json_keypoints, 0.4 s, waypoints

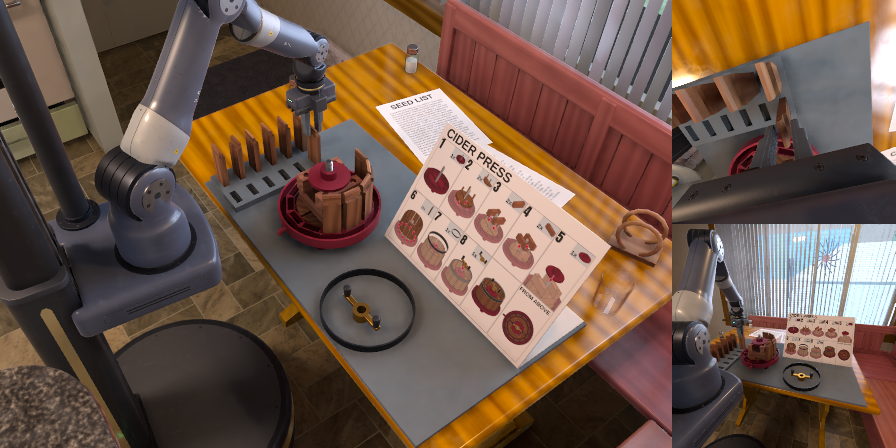R 514 193 884, 0 -1 -100, 99 11 0, 22. Base. Camera -15 -916 1862, 32 60 -73, 88 -48 0
{"arm": {"points": [513.9, 193.3, 1003.8, 493.4, 190.3, 883.8, 534.9, 194.9, 883.9]}, "base": [0.0, 0.0, 0.000]}

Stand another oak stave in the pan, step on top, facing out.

{"arm": {"points": [514.4, 193.6, 1003.5, 504.6, 191.4, 883.5, 524.5, 193.9, 883.5]}, "base": [-0.2, 0.0, 0.000]}
